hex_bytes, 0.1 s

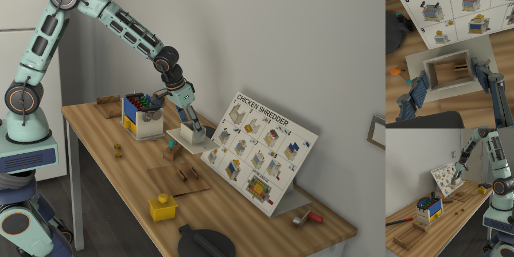R 40 637 1352, 35 91 21, 53 -1 -85, 79. Base. Camera 827, 3 43 90, 100 -7 0

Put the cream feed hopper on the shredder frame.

81A6AB7C87FE80980D7EA800800800
